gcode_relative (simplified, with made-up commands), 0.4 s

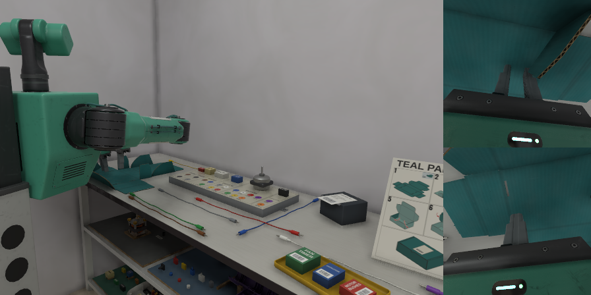R 550 119 862, 1 0 -100, 38 93 0, 0. L 613 281 814, 13 -5 -99, 39 92 0, 22. Base. Camera -639 -919 1254, 90 39 -19, 40 -92 1

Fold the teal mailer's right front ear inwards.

T1 G91 G1 X-79.0 Y6.8 Z24.0 A0.5 B0.2 C-0.9 S0.0
T2 G91 G1 X34.3 Y-1.9 Z-13.8 A2.6 B6.2 C0.1 S32.0
